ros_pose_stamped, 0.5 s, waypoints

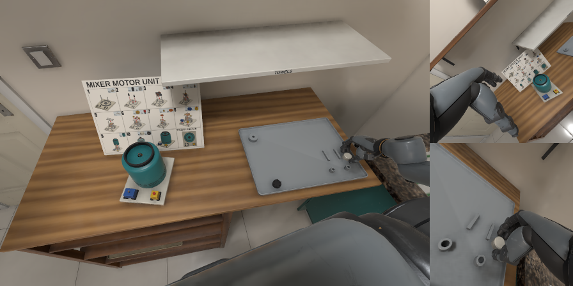R 340 -684 926, 0 -1 -100, 96 -27 0, 34, tips 17 22 123, 26 72 125, 6 72 124, -13 40 67. L 391 327 1483, 0 1 -100, -94 34 0, 96, tips 17 13 122, 29 -106 123, 6 -107 125, -18 -107 121. Base. Head -20 54. Camera 119 -25 1591, 56 -20 -80, -34 -94 0
right_pose: {position: {x: 0.3404, y: -0.6835, z: 0.9258}, orientation: {x: 0.797, y: 0.604, z: -0.003, w: 0.002}}
right_gripper: {position: 0.0341}
right_thumb: {thumb_x: 0.0168, thumb_y: 0.0215, thumb_z: 0.1233}
right_index: {index_x: 0.0258, index_y: 0.0722, index_z: 0.1247}
right_middle: {middle_x: 0.0056, middle_y: 0.0720, middle_z: 0.1245}
right_ring: {ring_x: -0.0131, ring_y: 0.0404, ring_z: 0.0673}
left_pose: {position: {x: 0.3908, y: 0.3272, z: 1.4829}, orientation: {x: -0.572, y: 0.820, z: 0.003, w: 0.003}}
left_gripper: {position: 0.0960}
left_thumb: {thumb_x: 0.0169, thumb_y: 0.0127, thumb_z: 0.1219}
left_index: {index_x: 0.0291, index_y: -0.1060, index_z: 0.1235}
left_middle: {middle_x: 0.0056, middle_y: -0.1069, middle_z: 0.1246}
left_ring: {ring_x: -0.0180, ring_y: -0.1070, ring_z: 0.1210}
base: {forward: 0.0000, left: 0.0000, turn_left: 0.000}
head: {pan: -0.343, tilt: 0.935}

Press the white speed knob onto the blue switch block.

right_pose: {position: {x: 0.3405, y: -0.6846, z: 0.9247}, orientation: {x: 0.795, y: 0.607, z: -0.001, w: -0.004}}
right_gripper: {position: 0.0202}
right_thumb: {thumb_x: 0.0169, thumb_y: 0.0270, thumb_z: 0.1233}
right_index: {index_x: 0.0255, index_y: 0.0632, index_z: 0.1247}
right_middle: {middle_x: 0.0056, middle_y: 0.0630, middle_z: 0.1245}
right_ring: {ring_x: -0.0132, ring_y: 0.0406, ring_z: 0.0669}
left_pose: {position: {x: 0.3908, y: 0.3266, z: 1.4832}, orientation: {x: -0.572, y: 0.820, z: 0.002, w: 0.003}}
